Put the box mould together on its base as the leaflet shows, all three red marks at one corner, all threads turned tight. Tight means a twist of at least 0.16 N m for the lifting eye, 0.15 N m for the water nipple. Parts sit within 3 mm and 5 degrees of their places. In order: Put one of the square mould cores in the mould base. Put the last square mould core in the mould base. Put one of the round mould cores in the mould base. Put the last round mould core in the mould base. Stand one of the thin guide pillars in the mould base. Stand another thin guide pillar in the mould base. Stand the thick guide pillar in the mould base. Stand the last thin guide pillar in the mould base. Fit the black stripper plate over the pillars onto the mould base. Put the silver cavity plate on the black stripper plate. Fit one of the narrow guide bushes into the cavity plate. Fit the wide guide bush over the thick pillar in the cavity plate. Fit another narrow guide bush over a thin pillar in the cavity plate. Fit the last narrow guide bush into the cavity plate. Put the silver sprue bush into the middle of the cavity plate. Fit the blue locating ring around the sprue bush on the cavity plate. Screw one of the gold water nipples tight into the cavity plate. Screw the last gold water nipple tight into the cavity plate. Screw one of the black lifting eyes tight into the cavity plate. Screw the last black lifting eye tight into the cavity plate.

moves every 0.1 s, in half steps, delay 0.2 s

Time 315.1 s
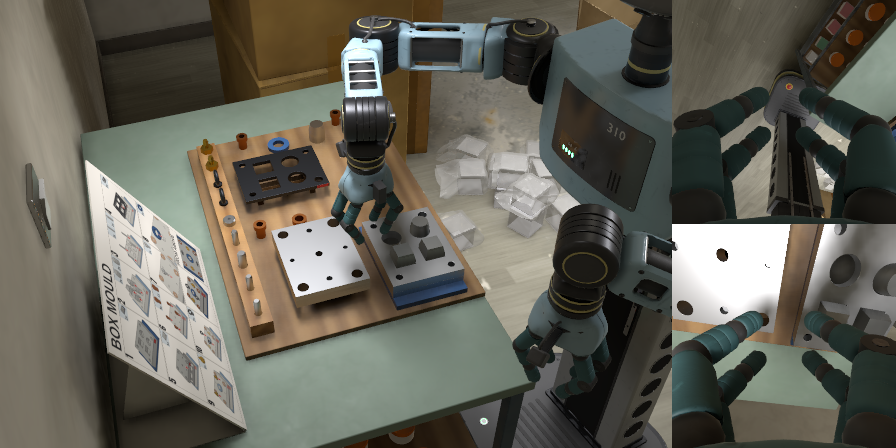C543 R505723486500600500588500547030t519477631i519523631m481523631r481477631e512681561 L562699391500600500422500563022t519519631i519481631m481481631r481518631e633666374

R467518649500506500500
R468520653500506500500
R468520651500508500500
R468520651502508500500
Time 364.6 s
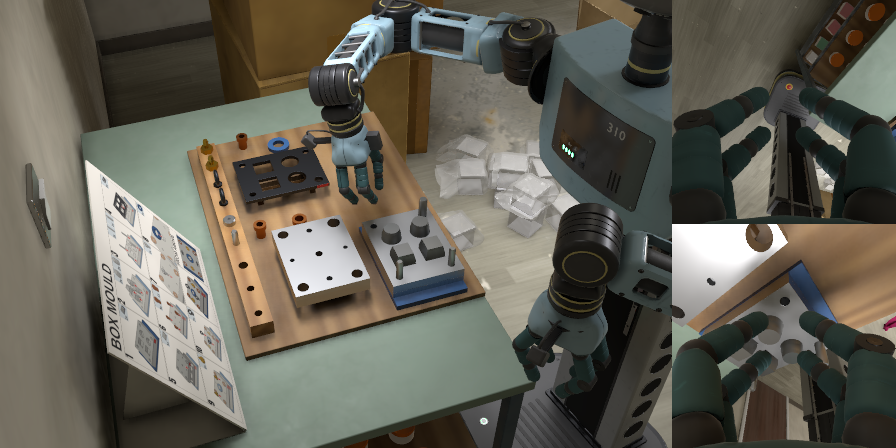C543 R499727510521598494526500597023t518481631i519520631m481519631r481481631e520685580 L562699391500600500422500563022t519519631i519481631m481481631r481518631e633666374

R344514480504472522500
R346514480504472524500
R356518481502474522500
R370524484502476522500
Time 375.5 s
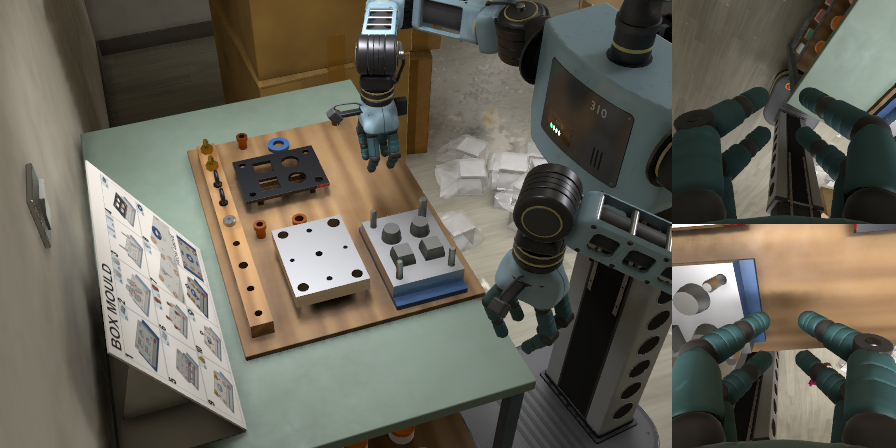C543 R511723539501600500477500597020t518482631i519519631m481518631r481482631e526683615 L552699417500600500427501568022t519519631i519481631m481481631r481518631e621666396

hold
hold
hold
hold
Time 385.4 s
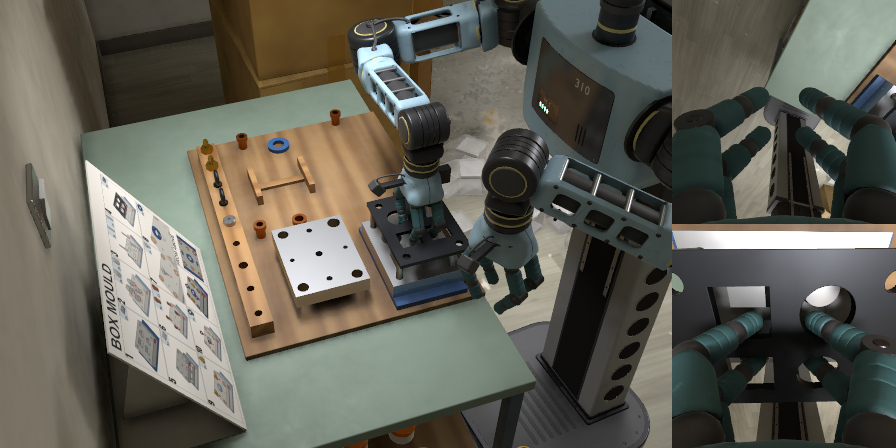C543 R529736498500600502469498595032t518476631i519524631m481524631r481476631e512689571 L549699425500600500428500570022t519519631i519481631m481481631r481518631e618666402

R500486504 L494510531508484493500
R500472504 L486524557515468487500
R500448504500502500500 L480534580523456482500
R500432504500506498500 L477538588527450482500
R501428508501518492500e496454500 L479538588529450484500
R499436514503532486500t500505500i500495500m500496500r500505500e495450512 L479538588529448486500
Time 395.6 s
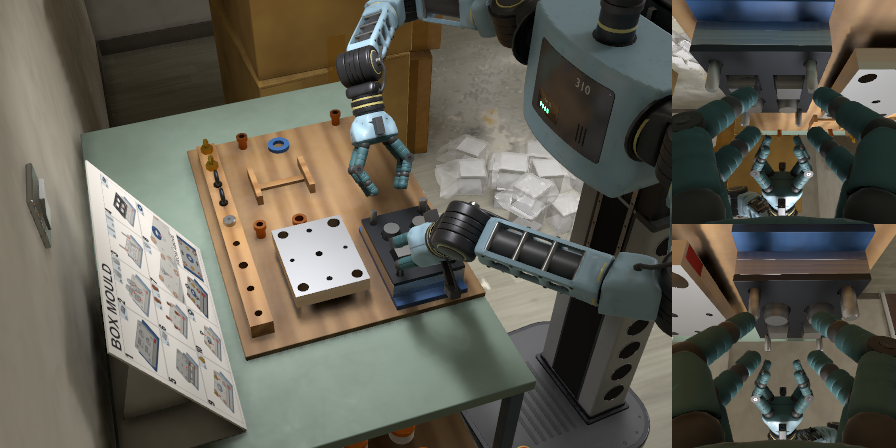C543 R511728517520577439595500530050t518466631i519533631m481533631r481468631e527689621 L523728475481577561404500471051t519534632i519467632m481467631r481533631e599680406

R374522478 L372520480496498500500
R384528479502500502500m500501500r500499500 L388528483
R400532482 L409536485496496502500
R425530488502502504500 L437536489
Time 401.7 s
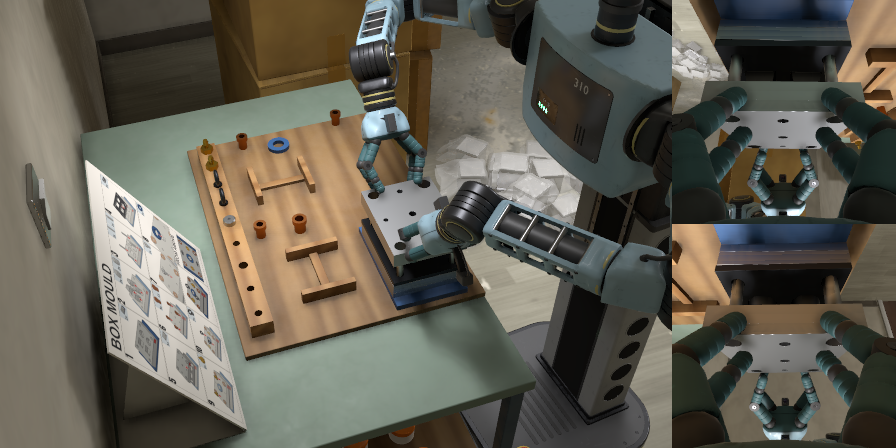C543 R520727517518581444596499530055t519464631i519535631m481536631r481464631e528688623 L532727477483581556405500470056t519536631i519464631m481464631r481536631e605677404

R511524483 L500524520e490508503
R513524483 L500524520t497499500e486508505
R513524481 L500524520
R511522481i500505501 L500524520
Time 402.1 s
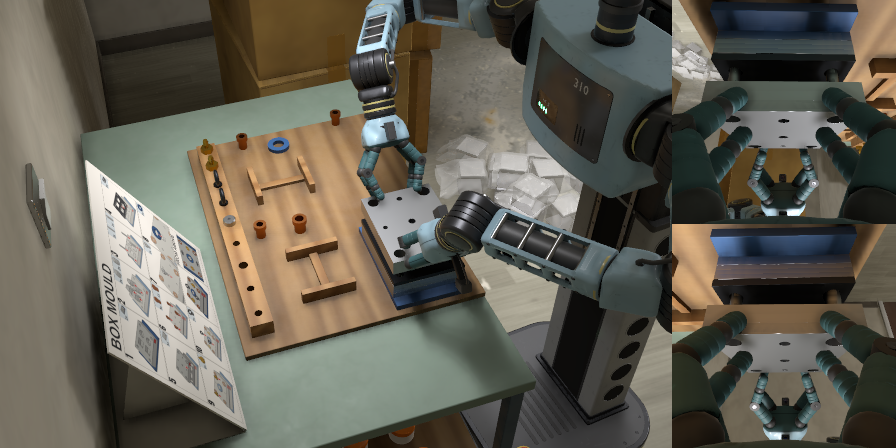C543 R520732517518581444596499529055t519464632i519535631m481536631r481464631e529689623 L532732477483581557405500470056t519537632i519464631m481464631r481536631e605678404

R511518483 L500518522
R511512483t497499500 L500512522
R513506483 L500506522
R513502481 L500504520i500501501
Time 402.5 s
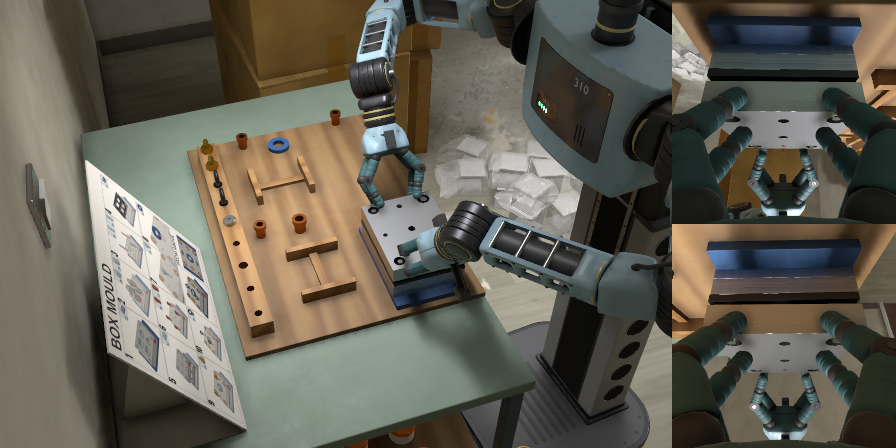C543 R519736517518581444596499530055t519464632i519535631m481536631r481464631e529690623 L532736477483581557405501470056t519537631i519464631m481464631r481536631e605680404

Rt497498500i500505500
Lt497498500
hold
hold
R511498487t497496500i500508500m500502500r500498500 L501498518t497501500i500498501m500498500r500502500
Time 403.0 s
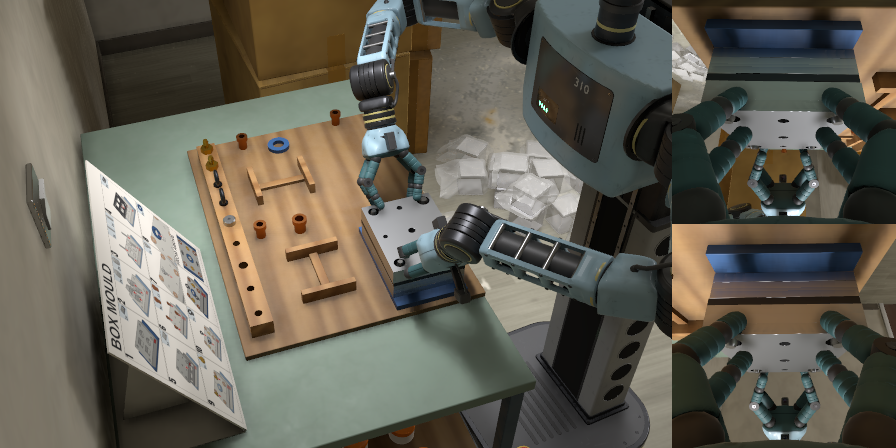C543 R520737517518581444596500529055t519464631i519536631m481536631r481464631e529690623 L532737477483581557404501470056t518536631i519464631m481464631r481536631e604680404

R509498491t496495500 L503498514
R508498495i500509500m500502500r500498500 L505498510m500498500
R506498500t497495500 L504498504t498501500i500497501
R504498504 L506498500t498502500i500496500
R500496506t498496500 L506498496i500496500
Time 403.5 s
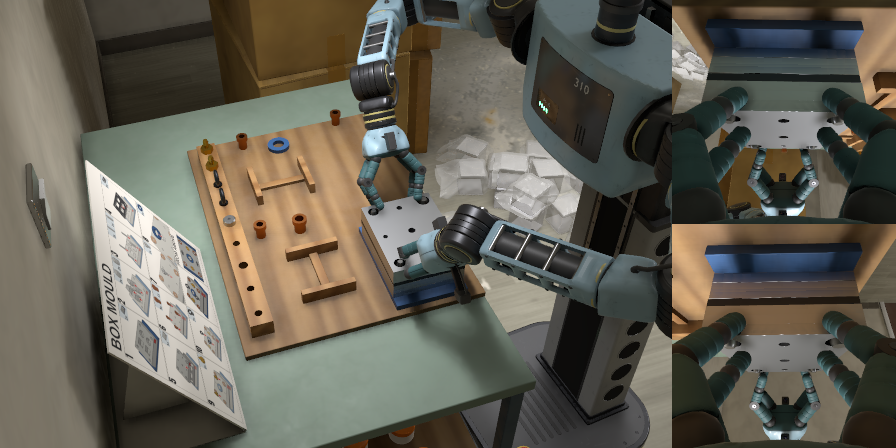C543 R520737518518580443596499529061t518462631i519540631m481537631r481463631e529690623 L532737477483580557405501470056t518537631i519464632m481463631r481537631e605680404

Ri500497500 Li500498500
Rt498499500i500495500 Li500500499
Rt501501500i500494500
R502500502t502503500i500496500 Lt502500500
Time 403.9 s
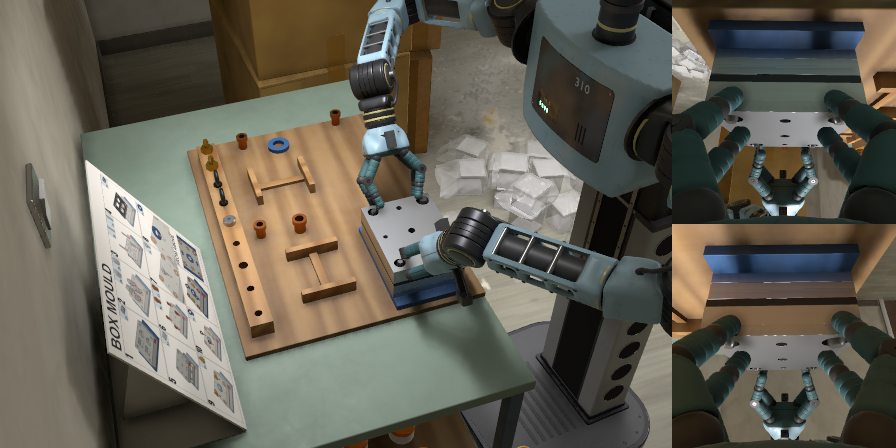C543 R520736518519579442595500530068t516458631i519543631m481538631r481462631e530690624 L533737477482579558404500471061t517539631i519461632m481463631r481538631e606681404

Rt502503500 Lt501500500
Rt502503500 Lt502500500
hold
R502498502 L502496500
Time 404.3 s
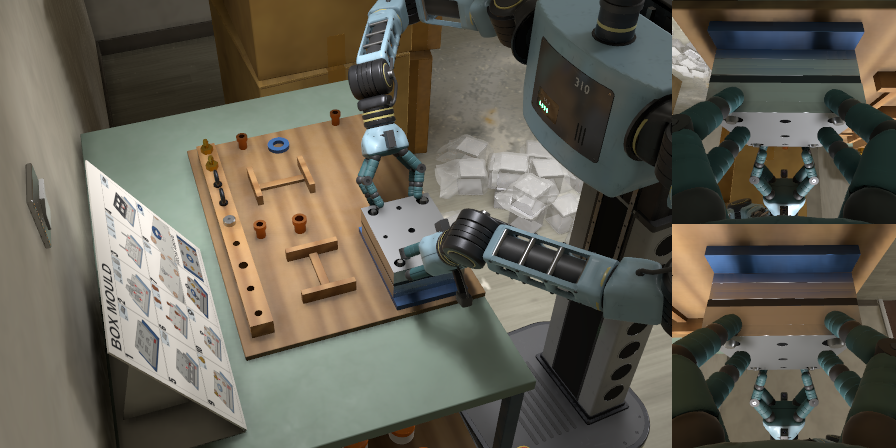C543 R520737518519579442595500530061t517461631i519538631m481538631r481462631e530690624 L533737477483579559404500471061t518539631i519462631m481463631r481538631e606681404

R499492510500498500500t501500500 L502486500
R496484522502496502500t500506500i500494500m500494500r500506500 L502468500
R487476545506492504500t500512500i500488500m500488500r500512500 L504444500
R479472572510488503500i500488500 L504422498498502500500
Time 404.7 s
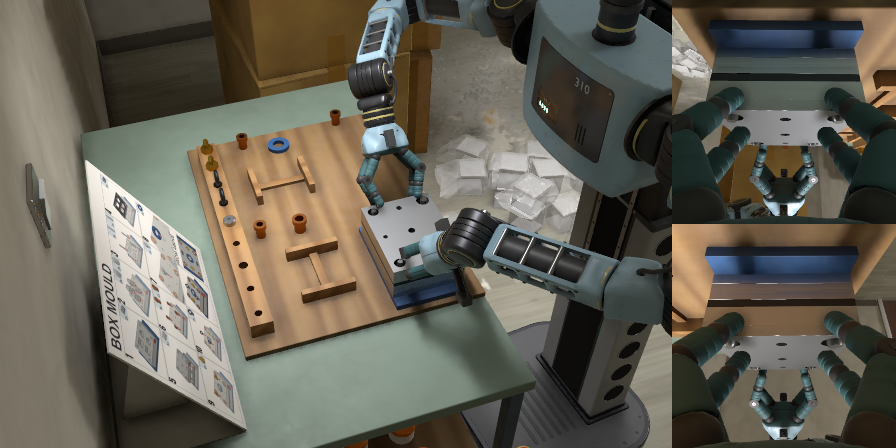C543 R519736520519579442595500531059t519463631i519538631m481537631r481463631e531689625 L533735476483579559404500471061t519539631i519462631m481462631r481538631e606680404

R470478603514482505500t500507499i500488498m500488498r500512498 L509410483494512498500
R462490627519478507500t500503500i500496500m500496500r500504500 L511408465488524497500
R457498642521474508500t500509498i500487497m500487497r500513497 L519416436476542496500
R455504650521472510500t500517495i500476492m500476491r500524491 L529424409466558497500
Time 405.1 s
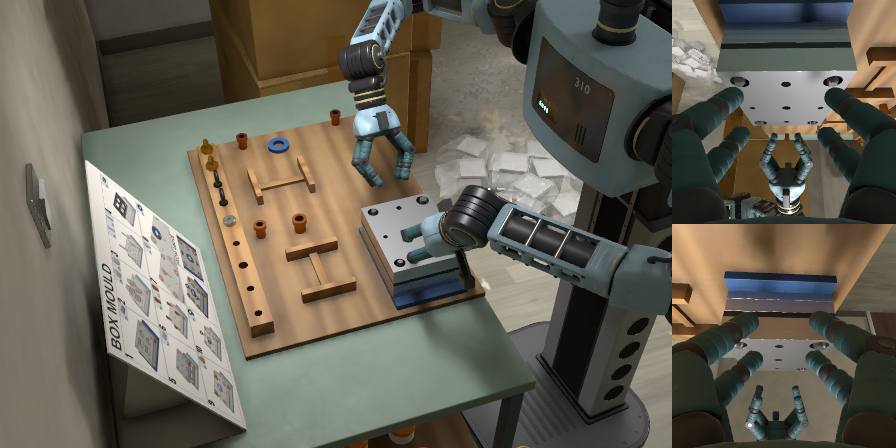C543 R515732534521583449592500539035t518474630i519525630m481524630r481476630e536685631 L534722474485581557403500476061t519539631i519461631m481462631r481538631e607676403

R456504654521472510500t500499501i500502501m500502501r500498501 L537432385456572499500e490458507
R456506656521472512500m500509502r500491502 L544438368448582502500e496456506
R456506656523472512500 L547442360444588508500e508460503
R456506656523472514500 L549444358445590514500e526470498
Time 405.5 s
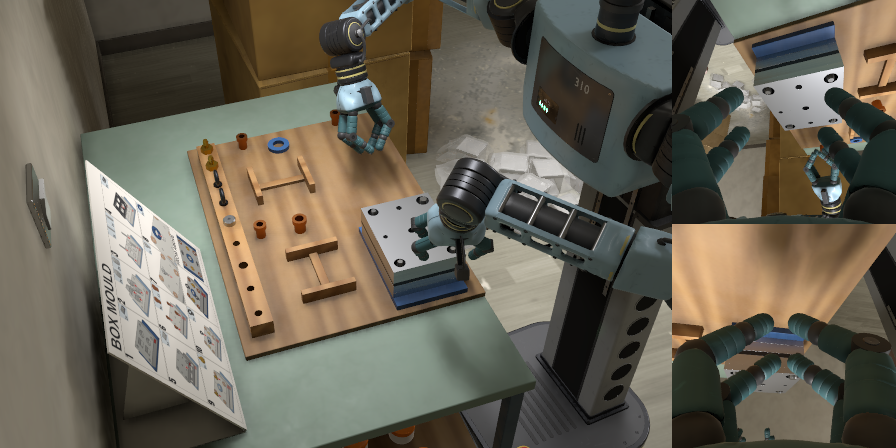C543 R507733558523589461585501552023t518479630i519518629m481517629r481483629e545679638 L539711457502592540401498511061t519539631i519461631m481462631r481538631e607670404

R456506656521472514500 L548446364449586518500e544482493
R458508656521472514500 L543454378457576519500e552488492
R461514647519474515500 L535464405467558517500
R466518633517476513500 L525476434477542512500
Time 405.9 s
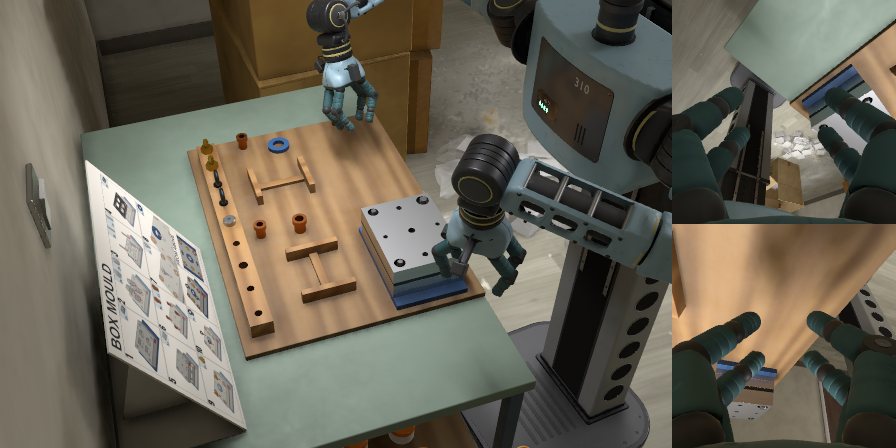C543 R500735584520595475576501565034t518475631i519525631m481525631r481475631e552676641 L546702435505599511417498555061t519539631i519461631m481462631r481538631e613666403

R472520606513480511500 L515486463487524507500
R478520578511486509500
R488514547
hold
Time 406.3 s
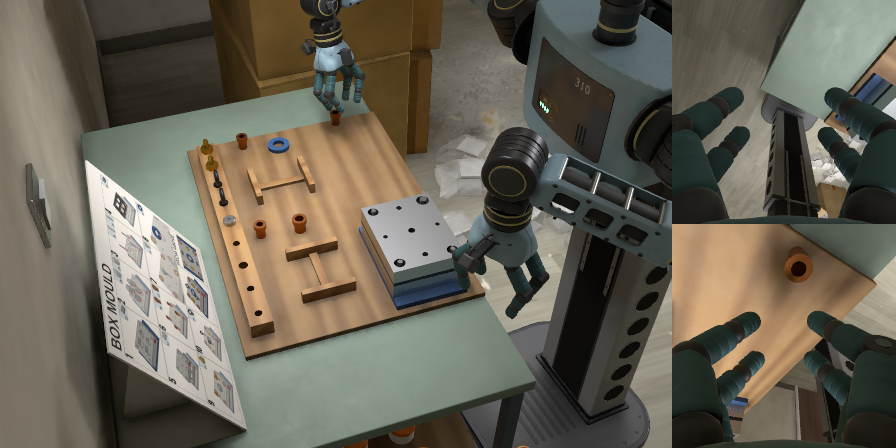C543 R494738602517597483568501573035t518475631i519525631m481525631r481475631e555674642 L549699426500600501428499570061t519539631i519461631m481462631r481538631e618666402

hold
hold
hold
R504512500
R506528500
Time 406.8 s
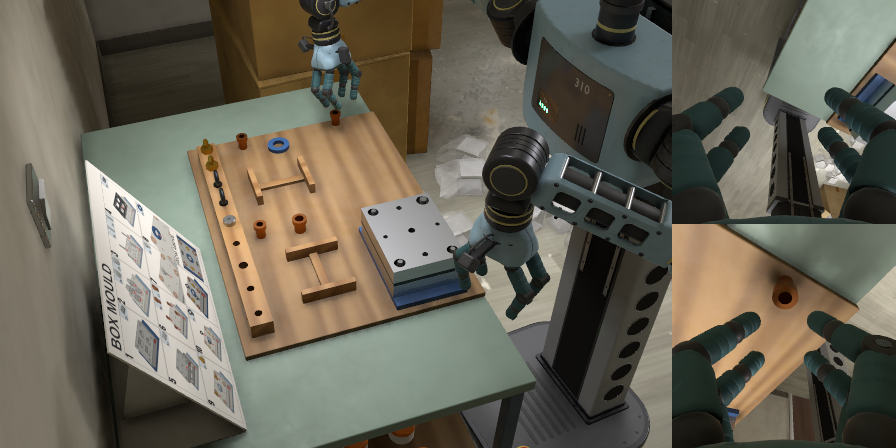C543 R493739605515598485567500574035t518475631i519525631m481525631r481475631e555674642 L549699426500600500429500570061t519539631i519461631m481462631r481538631e618666402

R506542500
R506546502
R504540502
R504532500
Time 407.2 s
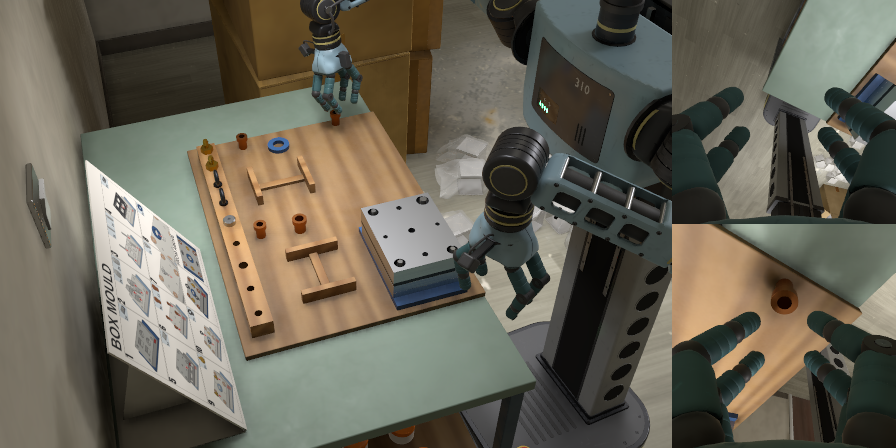C543 R494743605516598486567500574035t518475631i519526631m481525631r481475631e555674642 L549699426500600500428500570061t519539631i519461631m481462631r481538631e618666402

R504520500
hold
hold
Rt500506500i500495500m500495500r500505500
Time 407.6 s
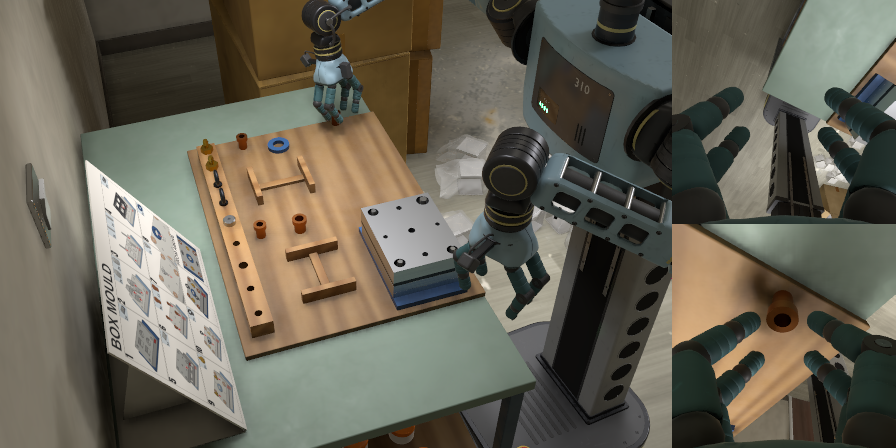C543 R494749605516598486567500574035t518475631i519526631m481525631r481475631e554675642 L549699426500600500428500570061t519539631i519461631m481462631r481538631e618666402

R502498500m500491500r500509500
Rt500506500i500495500m500496500r500504500
Rt500506500i500495500m500496500r500504500
Ri500495500m500496500r500504500
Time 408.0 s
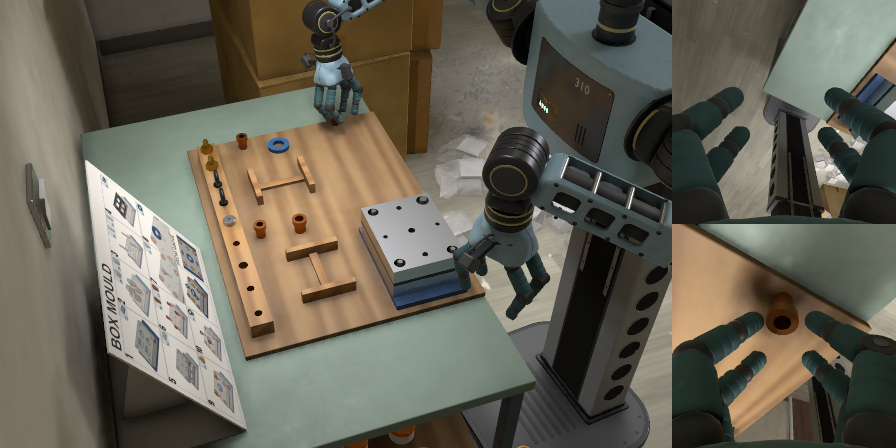C543 R494749605515598486567500574026t518479631i519522631m481520631r481480631e554675642 L549699426500600500428500570061t519539631i519461631m481462631r481538631e618666402

Rt500502499i500497499m500498499r500502499
Rt500505498i500492497m500493498r500507498
Rt500508496i500487495m500489496r500511496
Rt500510496i500485494m500488495r500512495
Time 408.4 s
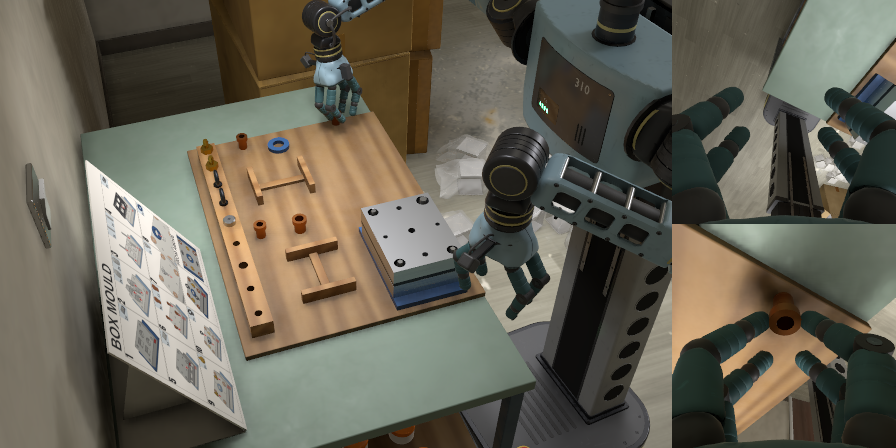C543 R494749605515598486567500574021t518482631i519520631m481517630r481483630e554675642 L549699426500600500428500570061t519539631i519461631m481462631r481538631e618666402

Rt500510496m500490496r500510496
Ri500485495
Rm500497499r500503499
Rt500509497
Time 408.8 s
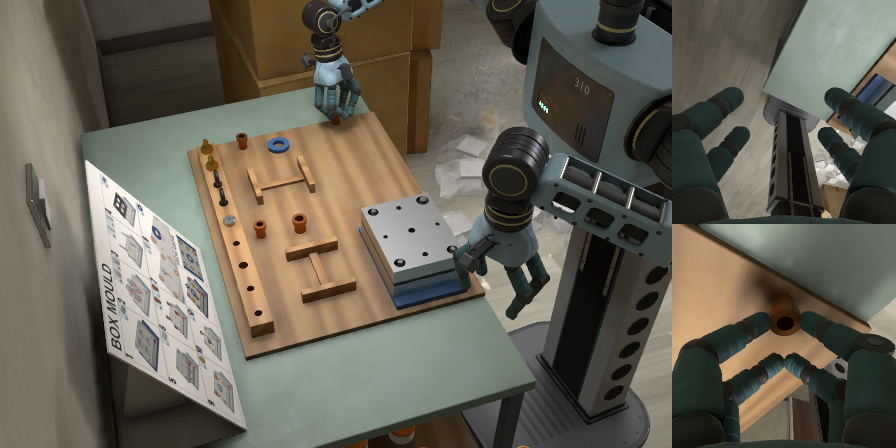C543 R494749605515598486567500574019t518484630i519519631m481507627r481493627e554675642 L549699426500600500428500570061t519539631i519461631m481462631r481538631e618666402

hold
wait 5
R503486492
R505472484
R509458461
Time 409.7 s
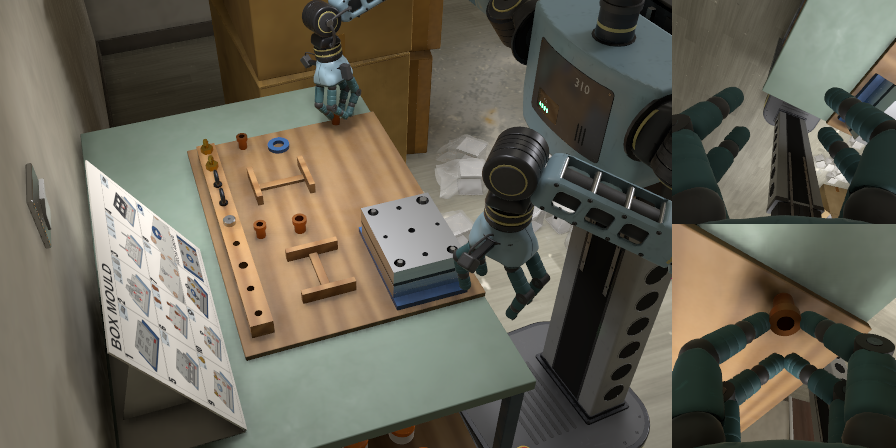C543 R494749605515598486567500574019t518484630i519519631m481507627r481493627e554675642 L549699426500600500428500570061t519539631i519461631m481462631r481538631e618666402

R513452439
R521452410
R523456386
R526462370
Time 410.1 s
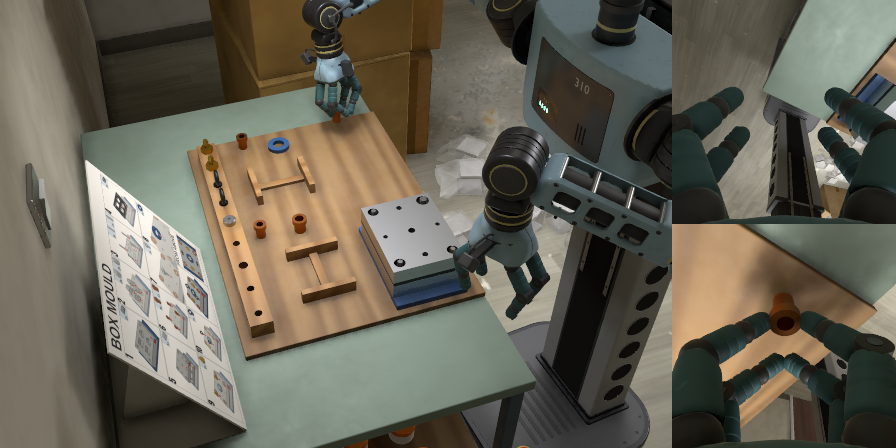C543 R495743599515598486567500574019t518484630i519519631m481507627r481493627e553675642 L549699426500600500428500570061t519539631i519461631m481462631r481538631e618666402

R527466361
R529468359
R531466357e424532452
R531466357e419528440
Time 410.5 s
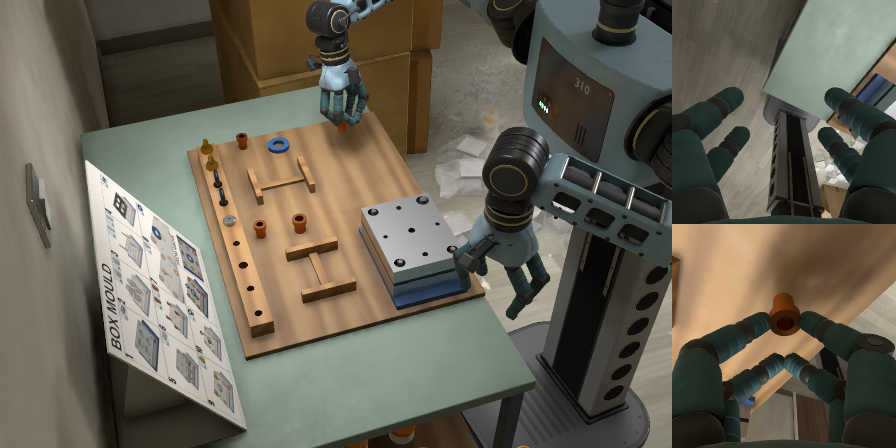C543 R499737578515598486567500574019t518484630i519519631m481507627r481493627e545680637 L549699426500600500428500570061t519539631i519461631m481462631r481538631e618666402

R529466357e414524426
R529466357
R529466357i500484494
R529468357
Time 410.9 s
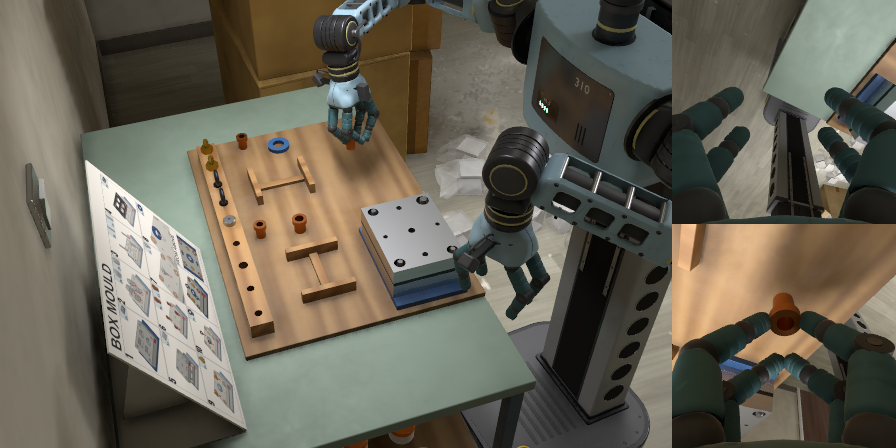C543 R503731555515598486567500574019t518484630i519519631m481507627r481493627e532684627 L549699426500600500429500570061t519539631i519461631m481462631r481538631e619666402

R531468357
R531468357
R529470361
R527484378
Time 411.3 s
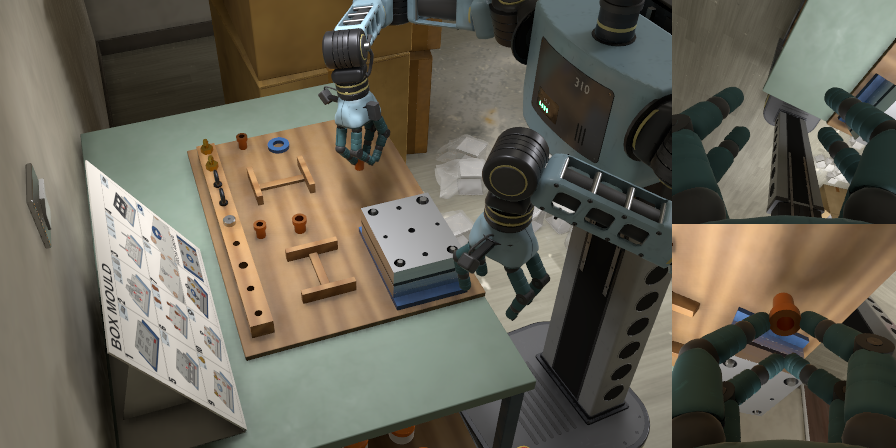C543 R508726532515598486567500574019t518484630i519519631m481507627r481493627e519687609 L549699426500600500429500570061t519539631i519461631m481462631r481538631e619666402

R522498398
R516510427
R510516453
R506514475
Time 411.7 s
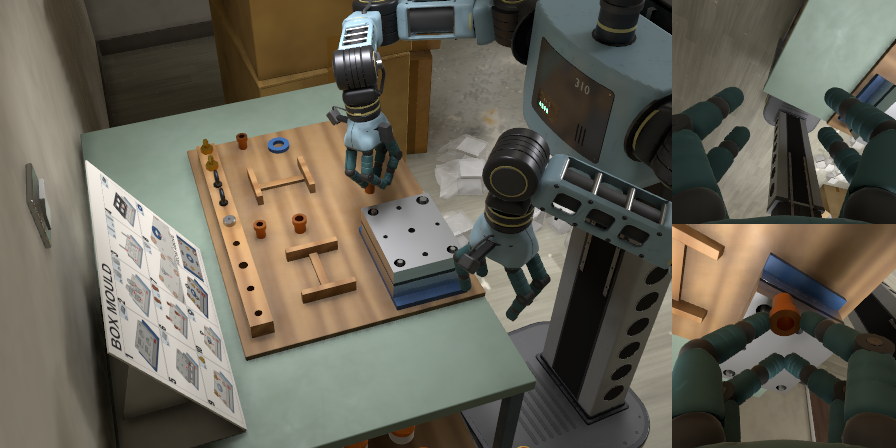C543 R512724512516598487567500574019t518484630i519519631m481507627r481493627e513688592 L549699426500600500429500570061t519539631i519461631m481462631r481538631e619666402

hold
hold
hold
hold
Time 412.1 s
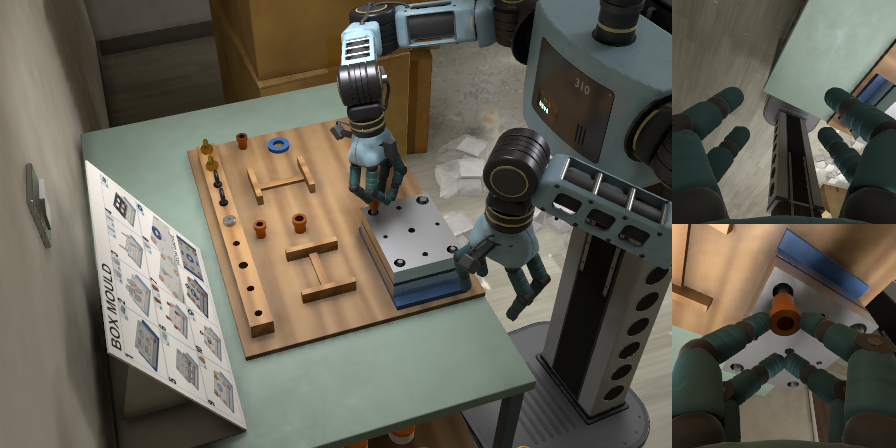C543 R513726507515598486567500574019t518484630i519519631m481507627r481493627e513689589 L549699426500600501429500570061t519539631i519461631m481462631r481538631e619666402

hold
hold
R500498506
hold
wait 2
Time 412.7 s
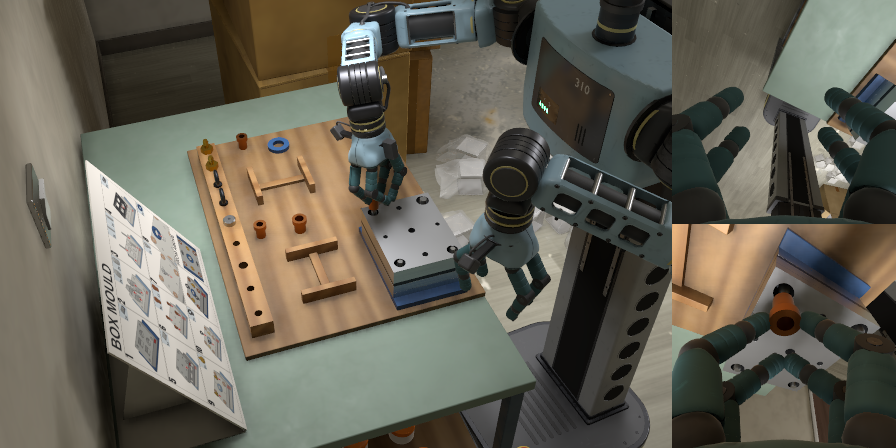C543 R512726507515598486567500574019t518484630i519519631m481507627r481493627e513689590 L549699426500600501428500570061t519539631i519461631m481462631r481538631e619666402

hold
R500502500504500498500
R498506498508500493500
R498510498509500491500
R498512500
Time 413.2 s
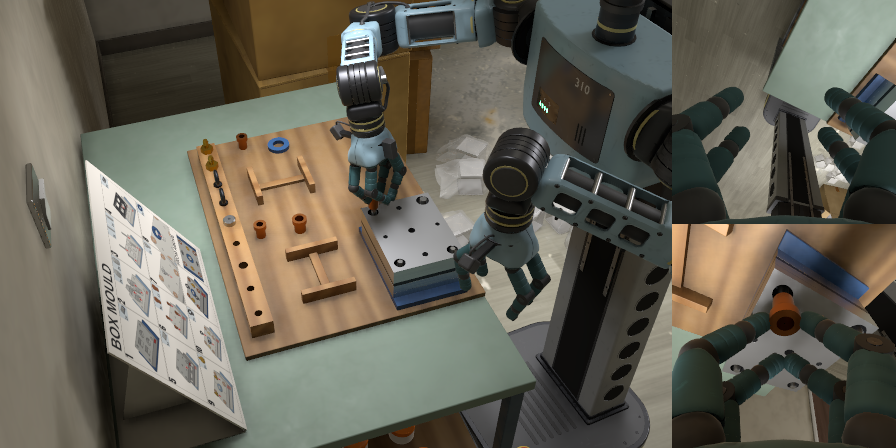C543 R512726507517598487567498574019t518484630i519519631m481507627r481493627e513689589 L549699426500600501428500570061t519539631i519461631m481462631r481538631e619666402

R500514500
R502514502
R502514502
R500514504
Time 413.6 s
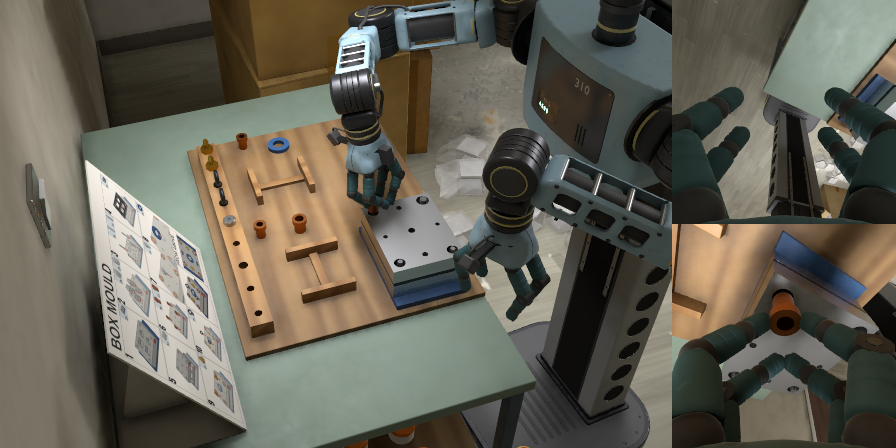C543 R512729507519598490567494574019t518484630i519519631m481507627r481493627e513690587 L549699426500600501429500570061t519539631i519461631m481462631r481538631e619666402

R500514502
R500514502
R502514502
R502514502
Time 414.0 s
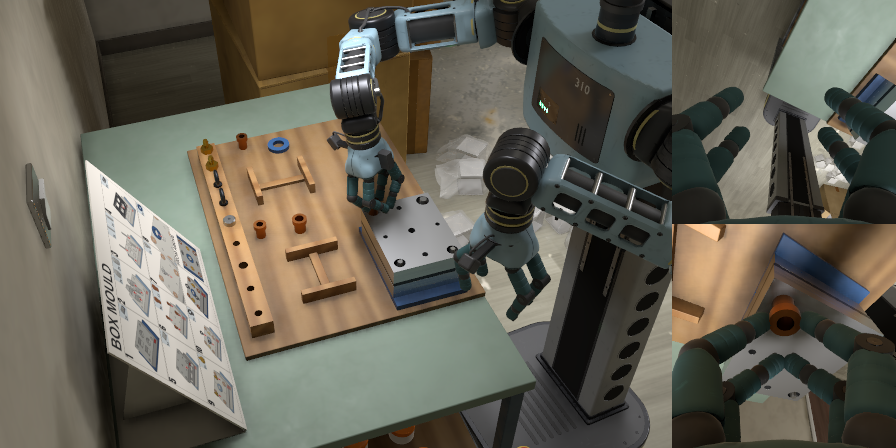C543 R512731507519598490567494574019t518484630i519519631m481507627r481493627e513691587 L549699426500600501428500570061t519539631i519461631m481462631r481538631e619666402

R502514504t500508498
R502512502t500504500i500492498m500499500r500501500
Rt500500499i500501500m500501500r500499500
Rt500498499i500503500m500502500r500498500
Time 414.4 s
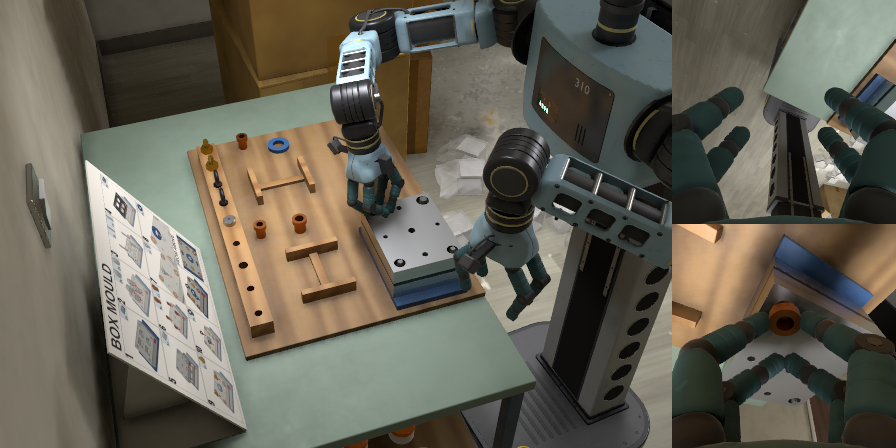C543 R512734507519598490567494574019t518483631i519518631m481507627r481493627e513692587 L549699426500600501428500570061t519539631i519461631m481462631r481538631e619666402

R502498502t500496499i500504499m500504500r500496500
Rt500493501i500505500m500510502r500490502
Rt500492501m500512503r500488503
Rt500496501i500501500m500511503r500488503
